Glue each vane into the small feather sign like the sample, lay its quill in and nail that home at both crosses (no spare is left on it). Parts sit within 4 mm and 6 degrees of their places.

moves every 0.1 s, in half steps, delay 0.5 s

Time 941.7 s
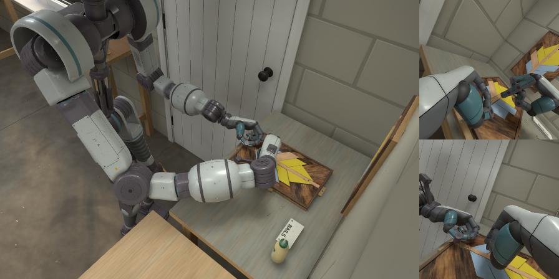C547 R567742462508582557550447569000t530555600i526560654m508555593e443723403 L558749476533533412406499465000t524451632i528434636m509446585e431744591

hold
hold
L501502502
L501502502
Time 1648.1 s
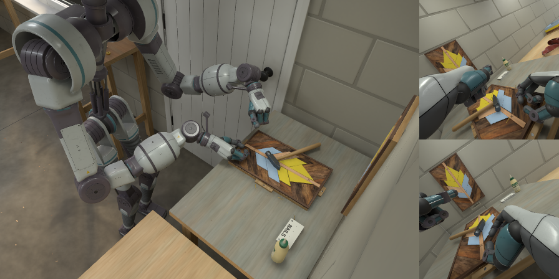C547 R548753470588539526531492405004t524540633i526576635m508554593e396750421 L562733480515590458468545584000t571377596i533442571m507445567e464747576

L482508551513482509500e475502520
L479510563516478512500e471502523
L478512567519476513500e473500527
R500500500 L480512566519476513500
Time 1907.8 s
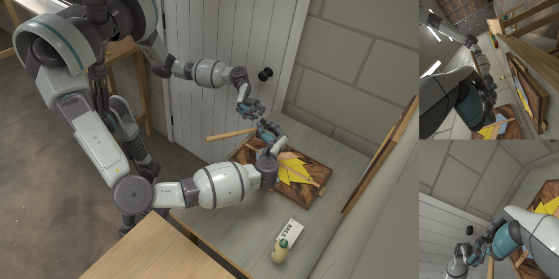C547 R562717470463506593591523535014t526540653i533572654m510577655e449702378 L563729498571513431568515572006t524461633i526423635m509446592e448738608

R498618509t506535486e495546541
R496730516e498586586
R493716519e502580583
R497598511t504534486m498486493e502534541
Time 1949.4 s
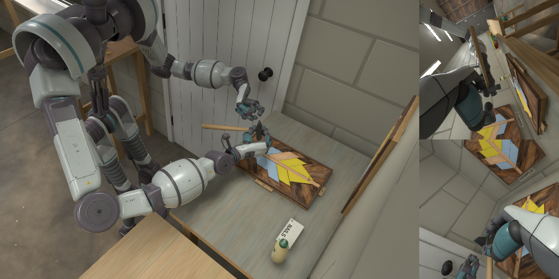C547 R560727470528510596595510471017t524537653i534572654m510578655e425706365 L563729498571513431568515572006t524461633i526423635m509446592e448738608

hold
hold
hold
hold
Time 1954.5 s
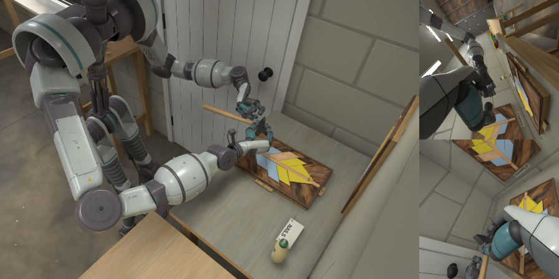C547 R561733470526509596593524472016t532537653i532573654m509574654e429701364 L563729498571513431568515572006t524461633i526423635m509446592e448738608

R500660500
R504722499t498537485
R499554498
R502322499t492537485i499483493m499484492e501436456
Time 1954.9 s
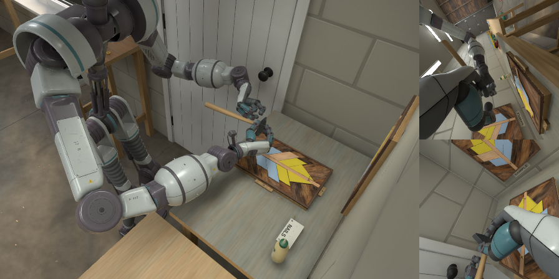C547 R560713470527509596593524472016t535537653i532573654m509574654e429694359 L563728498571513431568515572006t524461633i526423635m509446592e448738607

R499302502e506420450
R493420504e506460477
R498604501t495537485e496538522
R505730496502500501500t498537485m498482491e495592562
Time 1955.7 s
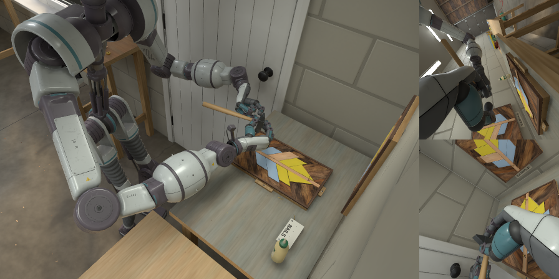C547 R560722471527509596593524472017t531537653i534573654m509575654e429697361 L562729498571513431568515572006t524461633i526423635m509446592e448738608

R495532504
R504686499
R504706499t498538485i497483493
R500506500
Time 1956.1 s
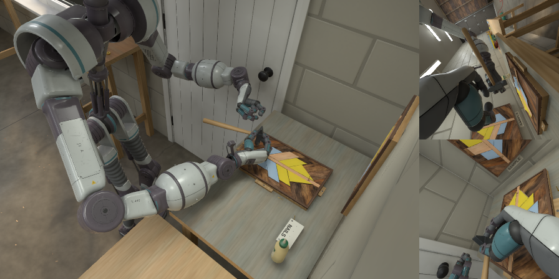C547 R561718470527508596593524472017t531536653i534572654m508575654e429695360 L563728498571512431568515572006t524461633i526423635m509446592e448738607

R499320498t496539485i497484494
R497372503
R495530504
R498604501
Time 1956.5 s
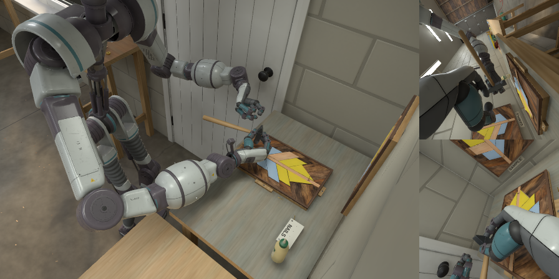C547 R560742470526507596593525473018t531536654i534571654m508576654e428705366 L563730498571514431567515572006t524461633i526423635m509446592e448738608

R505568496t501537485m500480491
R504540499
R496530501
R496514501
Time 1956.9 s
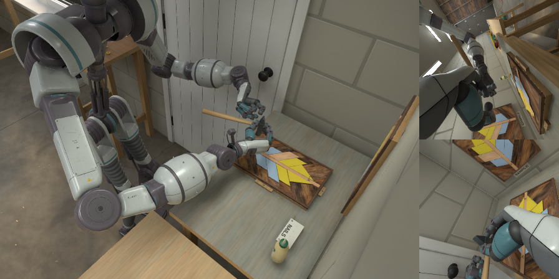C547 R559726471527509596593525472017t527537653i534572654m508577655e428698362 L562729498571513431568515572006t524461633i526423635m509446592e448738608

Rt503538485
hold
hold
Rt504538485
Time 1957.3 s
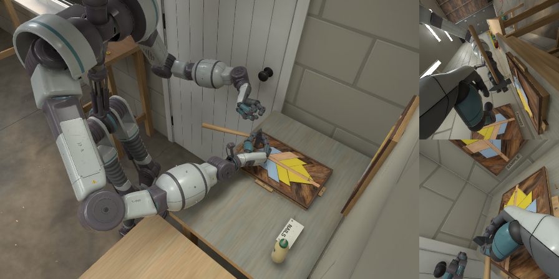C547 R560737470527508596593525472017t527537653i534572654m509577655e428703365 L563729498571513431568515572006t524461633i526423635m509446592e448738608

hold
R498494501
R500472500500500500500
R500446500499500498500t505538485
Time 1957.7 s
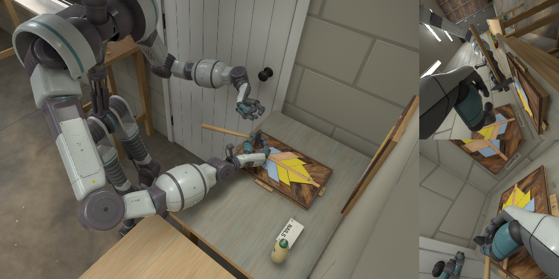C547 R560737470527508596593525472017t527537653i534572654m510577655e428703365 L563729498571513431568515572006t524461633i526423635m509446592e448738608

R498422501501500498500
R496414501501500498500
R499422502501500496500
R501442502
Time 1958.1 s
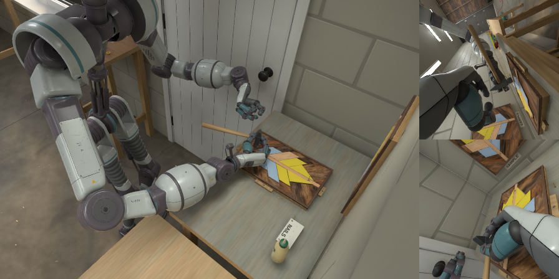C547 R560735470527508596593524472017t528537654i534572654m510577655e428703365 L563729498571513431568515572006t524461633i526423635m509446592e448738608

R500472500
R500510500
R500630500t505538485i496482493m498481491
R500734500
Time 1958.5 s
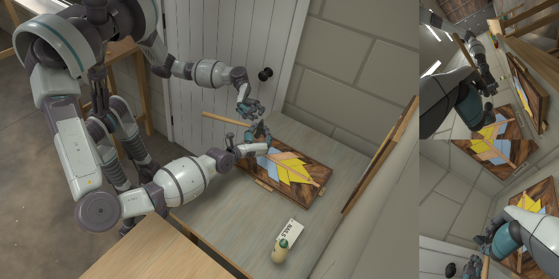C547 R560718470528507596593521472017t530537654i534572654m510576654e427699362 L563729498571513431568515572006t524461633i526423635m509446592e448738608

R498606501
R502356499e494462466
R500294500t490538485i498483493m499485493e500430450
R495388504e506452471
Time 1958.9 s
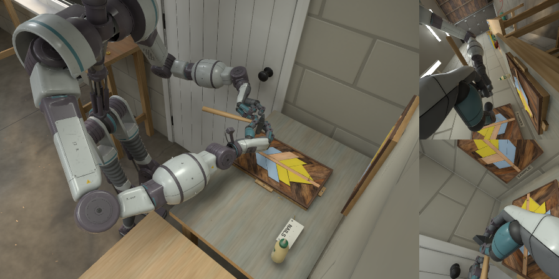C547 R560725470527507596594521472016t531537654i533573654m509575654e427701363 L563728498571513431568515572006t524461633i526423635m509446592e448738608

R497566503e498522513
R504710499e494580556
R501680498t495537485e494568550
R500486500e499496498
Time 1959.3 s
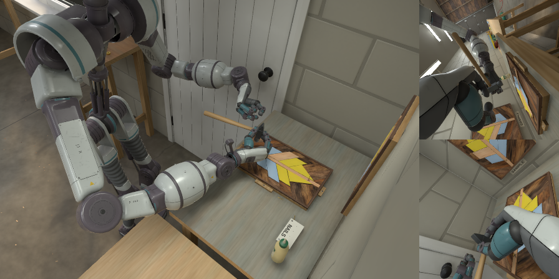C547 R560717470528507596594520472016t538537653i532572654m509573654e427700362 L563728498571513431568515572006t524461633i526423635m509446592e448738607

R493332504t499537485m499482491e505436453
R495302504499500502500t502537485m499481491e509420445
R492448507e504472486
R497676503
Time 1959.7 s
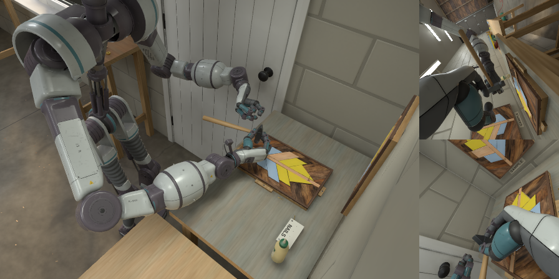C547 R561738470528507596594520471017t531537654i532573655m509576654e426707367 L563729498571513431568515572006t524461633i526423635m509446592e448738608

R504728499t501538485m498484492
R502554499
R501324498t493538484e500442456
R496306501t492538485e504428451
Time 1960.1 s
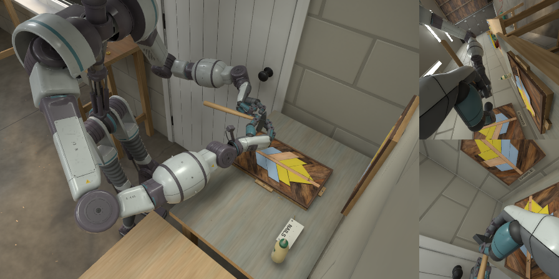C547 R560717471528508596593521471016t532537653i532573654m509574654e427699362 L562729498571513431568515572006t524461633i526423635m509446592e448738607

R493422504e506464477
R499604502e496538522
R506730498e494588562
R501644498e493554540
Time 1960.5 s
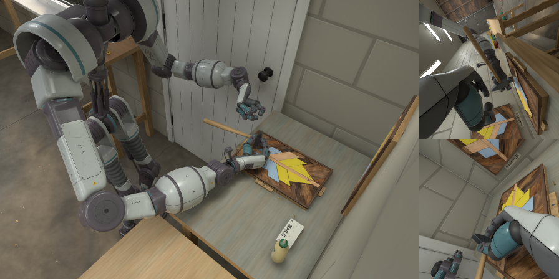C547 R561726470528506596594521471017t534537653i532573654m508575654e426703364 L564729498571513431568515572006t524461633i526423635m509446592e448738608

R496418501t498537485m500482492e500472479
R496304501e507422446
R492338507t502537485m500480491e510430455
R493502504e501494498
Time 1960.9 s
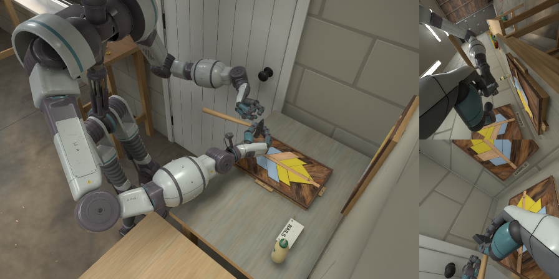C547 R561736470528507596593521471017t531537654i532573654m507576654e426706367 L563729498571513431568515572006t524461633i526423635m509446592e448738608

R502696499
R504712499t501537485
R502504499
R501312498t494538484m498483492e500434452
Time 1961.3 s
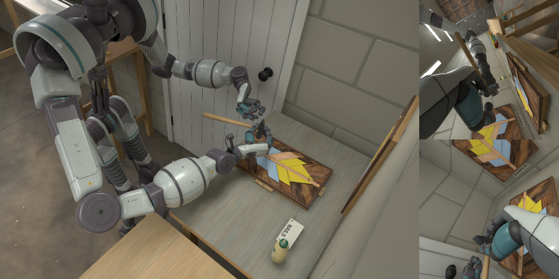C547 R560713470528507596594520471017t531537654i532573654m508575654e427698361 L563728498571512431568515572006t524461633i526423635m509446592e448738607

R496320501e505432455
R492456502e504476486
R500636500e495550531
R506734498e497588566
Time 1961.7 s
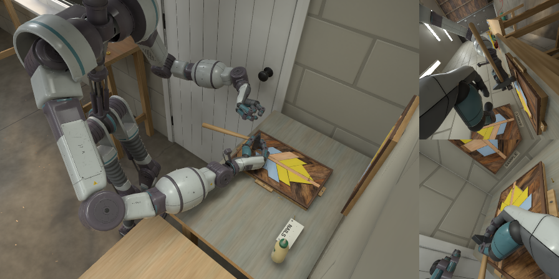C547 R560738470528506596594521472017t532536654i532572654m509574654e426707367 L563729498571513431568515572006t524461633i526423635m509446592e448738608

R502602499t498538485e496540528
R499374502e503454468
R494312502e507424448
R493370504t503538485m499480491e508442464
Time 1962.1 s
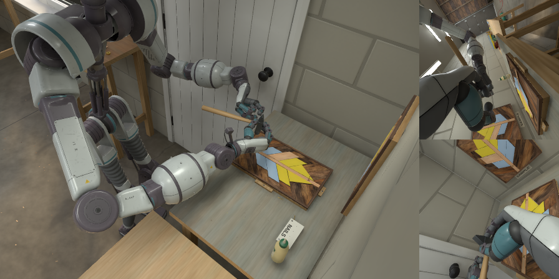C547 R560726471528508596594521471017t531537653i532572654m508575654e426703364 L562729498571513431568515572006t524461633i526423635m509446592e448738608

R495550504e498514509
R504718499501500502500e494582556
R502684499e494570550
R500452500e498486488
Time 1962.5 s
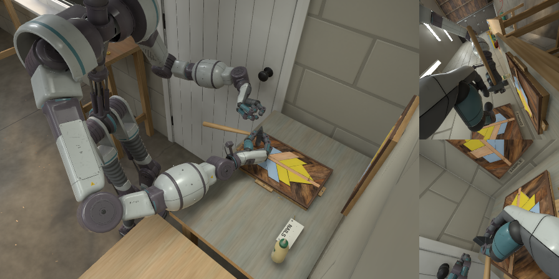C547 R561719470528506596593520471017t528537653i532572654m508576654e426701363 L563728498571513431568515572006t524461633i526423635m509446592e448738608

R498320499t494539485m499483492e504428449
R495400504e505458474
R495552504
R500600500
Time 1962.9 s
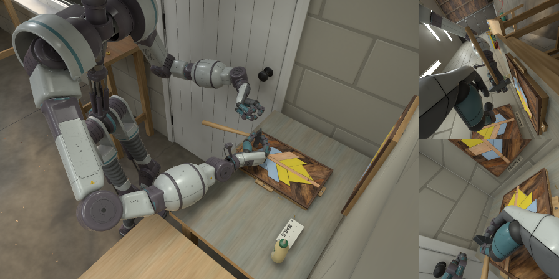C547 R560743471528506596594521472017t533536654i532572654m509575654e426709369 L563730498571514431567515572006t524461633i526423635m509446592e448738608

R506562498t500538484
R501538498
R498526501t503538485m499481491
R498510501
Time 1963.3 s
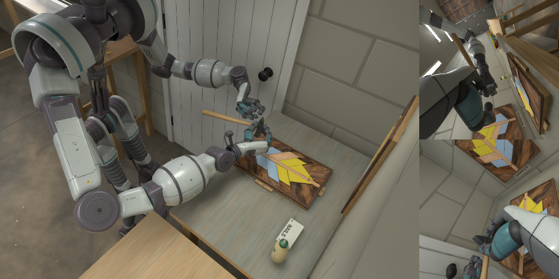C547 R559728471528508596593521471017t528536654i532572654m508576654e426703364 L562729498571513431568515572006t524461633i526423635m509446592e448738608

hold
R500502500
Rt504538485
hold
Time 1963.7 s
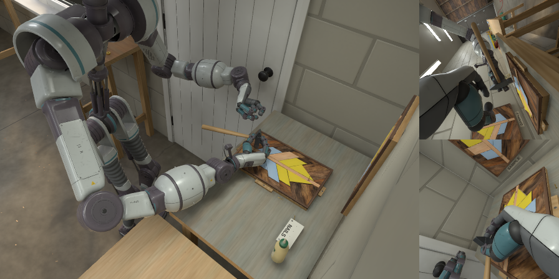C547 R560738470528507596594521471017t527536653i532572654m509576655e426707367 L563729498571513431568515572006t524461633i526423635m509446592e448738608

hold
R498472501500500500500
R498442501499500498500
R500416500t505538484i498483493
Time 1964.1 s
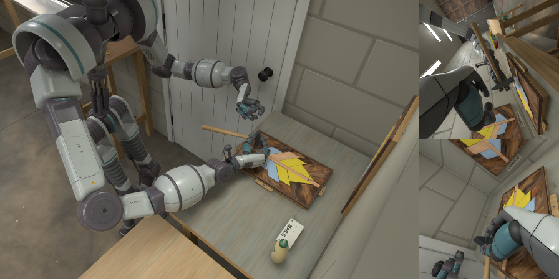C547 R560738470528507596593521471017t527536654i532572654m509576654e426707367 L563729498571513431568515572006t524461633i526423635m509446592e448738608

R500412500501500498500
R501424502501500498500
R499446502499500498500
R498470501
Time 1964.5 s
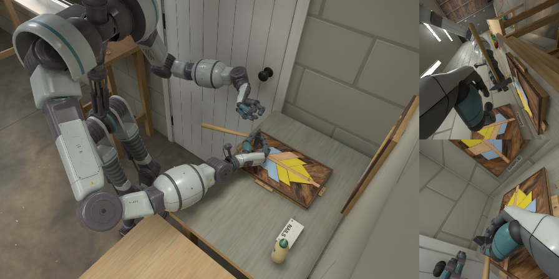C547 R560732471528507596594520471017t528536654i532572654m509576654e425706366 L563729498571513431568515572006t524461633i526423635m509446592e448738608

R500508500
R502624499t504538485i498482493
R502732499
R498624501
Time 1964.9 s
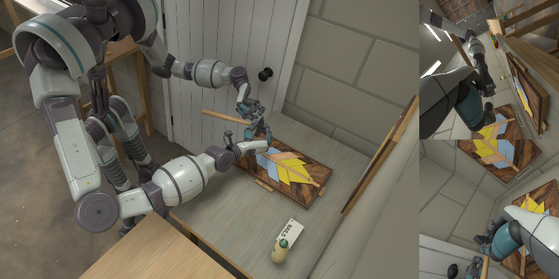C547 R560717471529507596594518471017t530537653i532572654m509575654e425702363 L563729498571513431568515572006t524461633i526423635m509446592e448738608

R500382500
R498296501t490538485i498483493m499484493e501432448
R497366503e509446466
R497528503e501506504
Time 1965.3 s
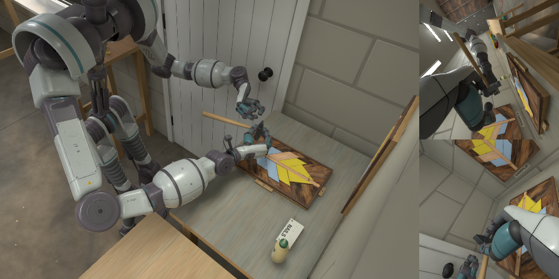C547 R560741471528507596594518471016t531537653i533572654m509575654e425709369 L563729498571513431568515572006t524461633i526423635m509446592e448738608

R502674499t496538485m499483492e493566546
R502714499e495578560
R498528501t499537485
R501322498t494539485
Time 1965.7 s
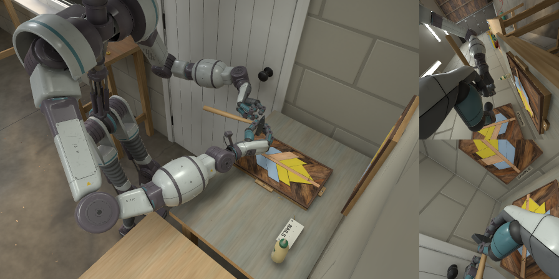C547 R560716471529507595594517470017t533536653i534572654m508575654e425701363 L563728498571513431568515572006t524461633i526423635m509446592e448738607

R499312502
R495422504
R498598501
R504720499t500538485m499481491
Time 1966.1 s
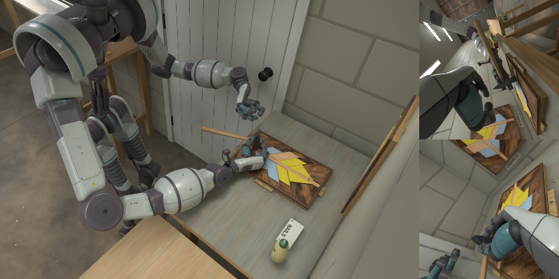C547 R560740470528506596594517471017t531536654i534572654m508576654e424710369 L563729498571513431568515572006t524461633i526423635m509446592e448738608

R500658500
R500428500
R498302499t494539485m500482492
R498342501
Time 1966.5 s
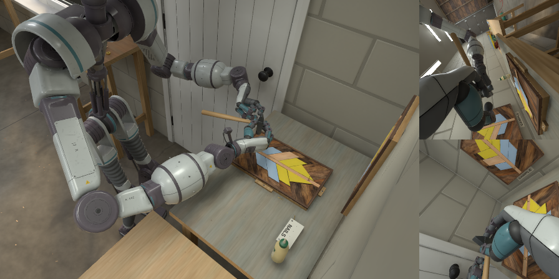C547 R560723471529508596594517470017t529536654i534572654m508576655e425703364 L563729498571513431568515572006t524461633i526423635m509446592e448738608

R494492502t500538484m499481491
R502650499
R504726499t502538485
R500576500
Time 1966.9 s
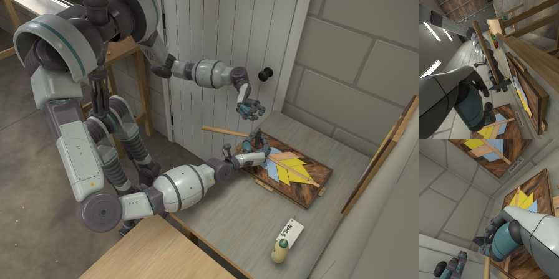C547 R560722470529506596594517470017t528536654i534572654m508577655e425704364 L563728498571513431568515572006t524461633i526423635m509446592e448738608

R502346499t496539485
R499302502t496539485
R497390503t502538485
R496562501
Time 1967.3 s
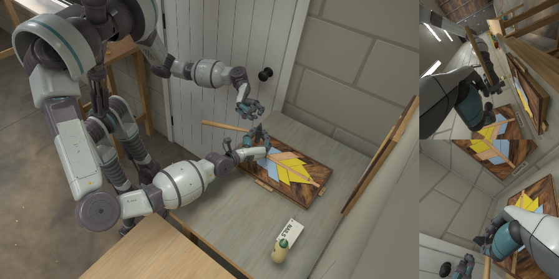C547 R560743471528507596594518471018t530535654i534571654m508577655e425710369 L563729498571514431567515572006t524461633i526423635m509446592e448738608

R504698499
R502690499t503538484
R500480500
R499314498t495539485i496485494m499482492e500436450
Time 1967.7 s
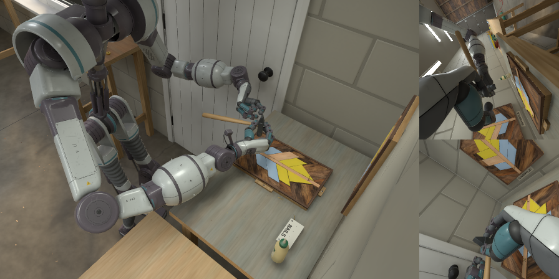C547 R560716471529508595594517470017t527536654i534571654m508577655e425702363 L563729498571513431568515572006t524461633i526423635m509446592e448738608

R498322501e506438457
R494452502e504476484
R498626501t500538485i498483493m499481491
R506730498
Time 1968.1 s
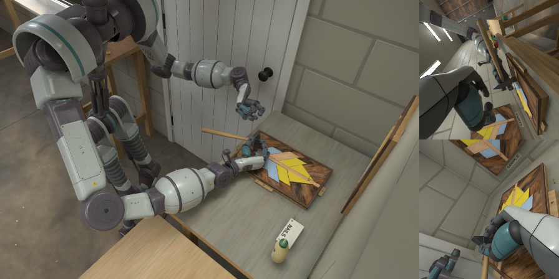C547 R560739471528506596594518471018t530536654i534571654m508577655e425710368 L563729498571513431568515572006t524461633i526423635m509446592e448738608

R500620500
R500382500t503538485m500480491
R498322501t496539485i497484494m500481492
R499430502t503539485i497485494m500480491
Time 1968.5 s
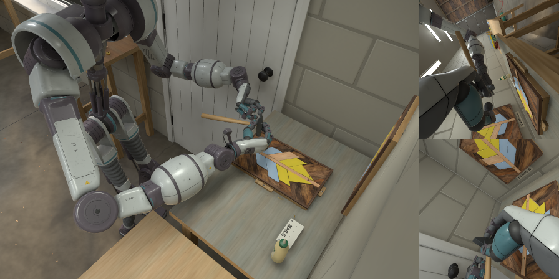C547 R560726471529508596594517470018t526536653i533572654m508577655e425705365 L562729498571513431568515572006t524461633i526423635m509446592e448738608

R494566502
R500588500
R503554497t504538485m498480491
R500538500
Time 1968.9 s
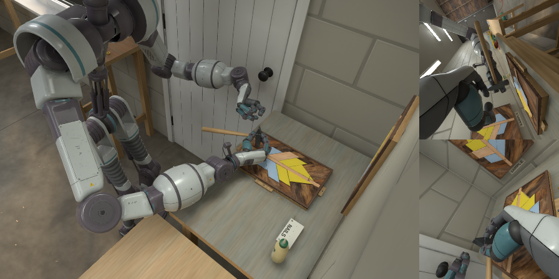C547 R560721470529507596594517470018t527536654i534571654m509577655e425704365 L563728498571512431568515572006t524461633i526423635m509446592e448738607

R497524503t505539484i497484493
R499508502
Rt506539484
hold
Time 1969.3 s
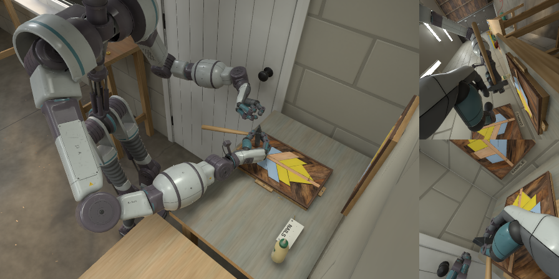C547 R560735471528507596594517471018t526536654i534571654m510577655e425708367 L563729498571513431568515572006t524461633i526423635m509446592e448738608

Rt507539484
hold
hold
R500474500
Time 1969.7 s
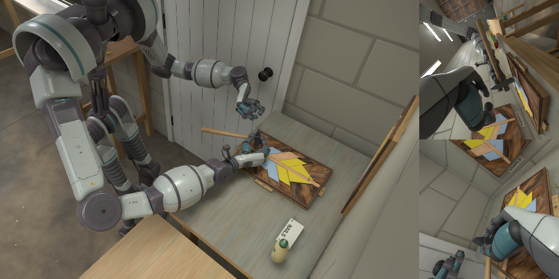C547 R560738471528507596594517471018t527536654i534571654m509577655e425709368 L563729498571513431568515572006t524461633i526423635m509446592e448738608

R500450500t507539484i497483493
R500442500
R498454501
R498474501
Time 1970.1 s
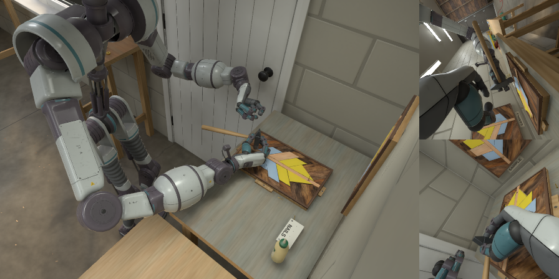C547 R560738471529507596594517471017t529536654i534572654m509576655e425709368 L563729498571513431568515572006t524461633i526423635m509446592e448738608

hold
R500500500
hold
R499496498t506539484i496482493
